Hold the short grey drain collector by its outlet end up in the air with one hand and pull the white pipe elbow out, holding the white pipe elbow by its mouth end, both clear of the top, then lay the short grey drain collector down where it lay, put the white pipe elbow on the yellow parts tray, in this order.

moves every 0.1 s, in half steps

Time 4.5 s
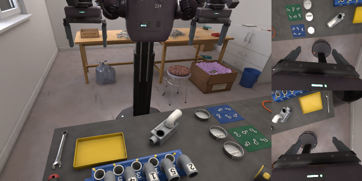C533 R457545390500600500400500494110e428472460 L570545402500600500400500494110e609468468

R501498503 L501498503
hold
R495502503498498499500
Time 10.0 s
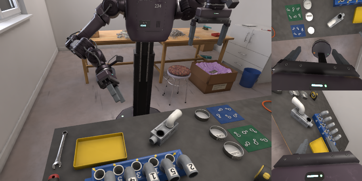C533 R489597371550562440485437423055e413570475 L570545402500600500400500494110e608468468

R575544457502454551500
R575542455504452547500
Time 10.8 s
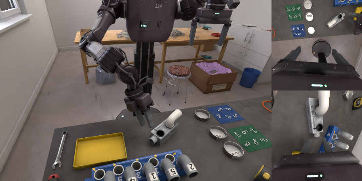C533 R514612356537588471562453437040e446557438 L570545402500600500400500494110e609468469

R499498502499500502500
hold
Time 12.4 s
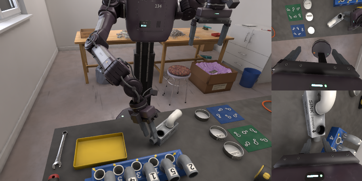C533 R518623352536588471562454437040e453558436 L570545402500600500400500494110e608468469

R513532492498500499460
R510522495
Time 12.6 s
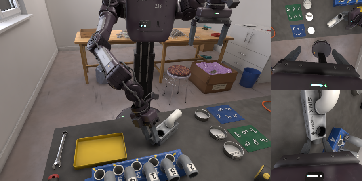C533 R520628350537588470562453437040e456558436 L570545402500600500400500494110e609468469

R504512499500500500500
R502504501
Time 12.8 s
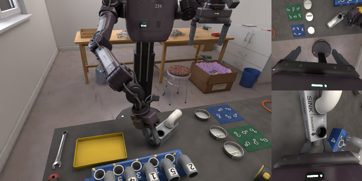C533 R520629350536588470562453437033e457558436 L570545402500600500400500494110e609468469

hold
hold
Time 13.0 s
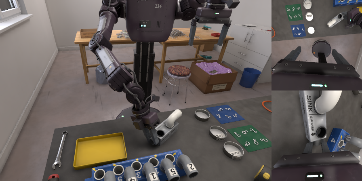C533 R520629350537588470562453437027e458558436 L570545402500600500400500494110e609468469

hold
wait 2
R499484504 L496504499498502506460
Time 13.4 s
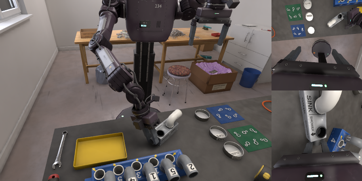C533 R520629350536588471562453437027e458558436 L570545402499600500400499494110e609468469

R501466504 L495510496496504511460
R501440503 L495516490496506520460
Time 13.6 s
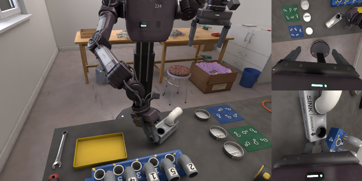C533 R520624350536588470562453437027e457558435 L569547401494600499400494496109e611469469

R501424504 L490524484493510527500
R501420503496502494500 L489528482491512533460e562556490
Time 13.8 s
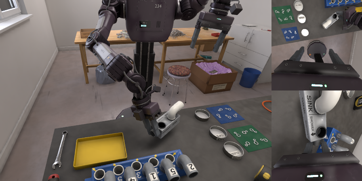C533 R520615350537588469562452438027e455555435 L568550399482598497402482501080e617473469

R501428503490504491500 L490528480491512535460e562566490
R500444500483506486500 L488528479489512534500e557572493
